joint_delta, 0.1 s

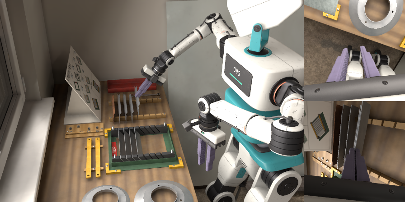R joints 83 107 -115 111 57 -27 -55, 388 -564 101, 59 -11 -80, -79 14 -60, 1. L joints 108 50 -106 129 -82 81 94, 341 180 218, -1 0 -100, 30 -95 0, 31. Torso joints 376. Base. Camera 837 1142 1135, -25 -82 -52, -95 30 -1

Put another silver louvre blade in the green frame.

R494500584552550393486499 B500500500
